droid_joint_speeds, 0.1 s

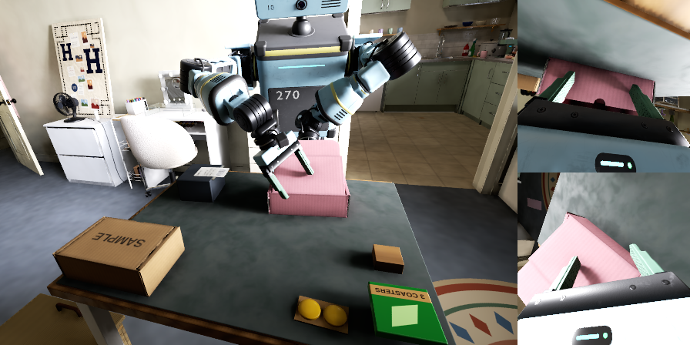R joints 116 20 -105 68 -61 54 -2, 616 -31 103, 5 50 -87, 66 -66 -35, 90. L joints 122 3 -130 114 32 -76 131, 486 6 44, 75 -5 -66, 7 100 -1, 100. Torso joints 421. Base. Camera 1214 -50 419, -90 -12 -43, -10 99 -6

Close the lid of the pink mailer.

[-0.01, 0.02, -0.01, 0.05, -0.02, -0.04, 0.02, 0.18, 0.00, 0.00, 0.00, 0.00, 0.00, 0.00, 0.00, 0.09, 0.000, 0.000, 0.000, 0.00]
